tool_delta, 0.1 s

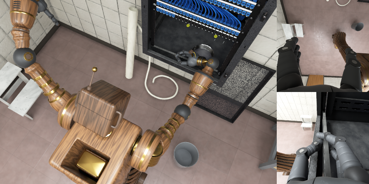R 214 1358 835, -79 40 46, 44 -14 89, 3, tips 0 -5 142, 23 -7 140, 0 16 147, -23 5 145. L -548 1057 914, 0 100 0, 88 0 -48, 126, tips 0 76 145, 23 -74 147, 0 -74 147, -23 -74 147. Camera 2676, -3 92 40, 100 3 0

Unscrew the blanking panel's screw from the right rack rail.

R512501495499509501497t500520488i500500500m500478490r500482491 L500501500
